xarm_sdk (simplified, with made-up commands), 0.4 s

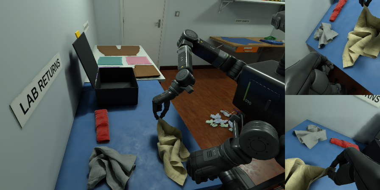R 542 -77 109, 10 26 -96, 99 -11 7, 0, tips 16 41 123, 16 55 124, 6 45 63, -10 43 56, -22 42 51. L 492 222 121, -15 7 -99, -89 42 17, 28, tips 15 -17 124, 15 -76 125, 6 -43 74, -10 -40 66, -22 -39 59. Base. Camera 749 437 577, -19 -82 -53, -98 19 5
right.set_servo_cartesian([542.3, -77.5, 109.1, 175.7, -15.4, 84.9])
right.set_gripper_position(0)
right.move_thumb(15.5, 40.5, 123.2)
right.move_index(16.4, 54.9, 124.2)
right.move_middle(6.4, 45.1, 62.7)
right.move_ring(-10.4, 42.7, 55.6)
right.move_little(-22.1, 41.7, 50.9)
left.set_servo_cartesian([491.5, 221.7, 120.6, 170.3, -0.3, -115.1])
left.set_gripper_position(249)
left.move_thumb(14.6, -16.7, 124.4)
left.move_index(15.2, -76.5, 125.4)
left.move_middle(6.2, -43.2, 74.4)
left.move_ring(-9.9, -40.0, 66.1)
left.move_little(-21.6, -39.2, 59.0)
base.move(0.0, 0.0, 0.0)

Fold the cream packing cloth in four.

right.set_servo_cartesian([546.5, -96.6, 157.8, 172.0, -13.6, 87.9])
right.move_thumb(16.3, 52.7, 118.3)
right.move_index(18.2, 42.8, 119.2)
right.move_middle(6.3, 44.5, 63.4)
right.move_ring(-10.7, 42.9, 55.3)
right.move_little(-21.6, 41.7, 50.9)
left.set_servo_cartesian([491.5, 221.8, 121.2, 170.3, -0.3, -115.1])
left.set_gripper_position(248)
left.move_thumb(14.8, -16.5, 124.4)
left.move_index(14.8, -76.5, 125.4)
left.move_ring(-9.9, -40.0, 65.8)
left.move_little(-21.3, -39.7, 58.7)
